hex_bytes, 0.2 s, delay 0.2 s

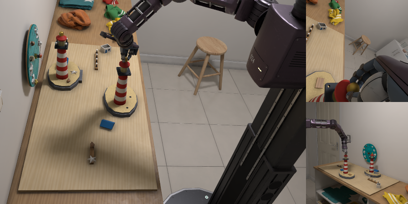R 9 750 1150, 0 100 0, 41 0 91, 13, tips 13 26 104, 20 52 105, 4 51 105, -9 36 47, -18 35 43. Base. Camera 1032, 11 64 76, 99 -17 0

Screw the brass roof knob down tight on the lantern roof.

800800800800800800BEC8057D77FF7FF8398017FF833803800800800800800800800800800
